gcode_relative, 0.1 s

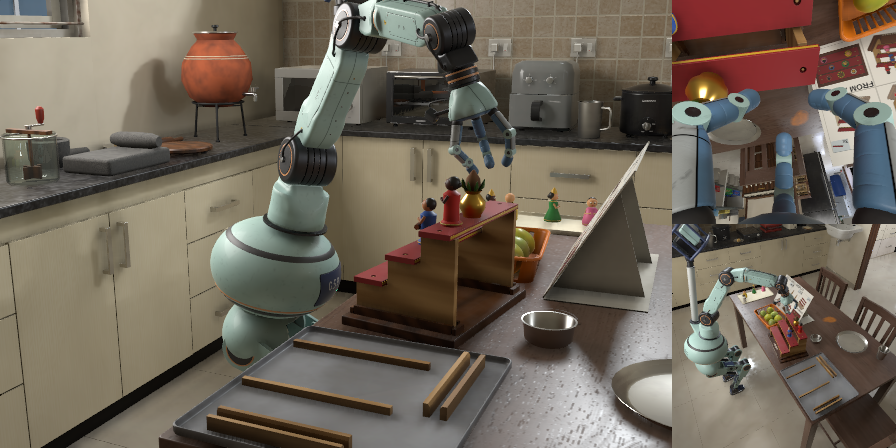R 472 -340 1023, 32 0 -95, 71 65 25, 52, tips 0 -34 147, 29 17 146, -29 17 147. Base. Camera 709 -1805 1261, -34 91 -24, 94 34 -1

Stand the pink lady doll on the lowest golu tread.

G91 G1 X5.1 Y21.4 Z-4.6 A-0.4 B-0.1 C2.4 S51.8
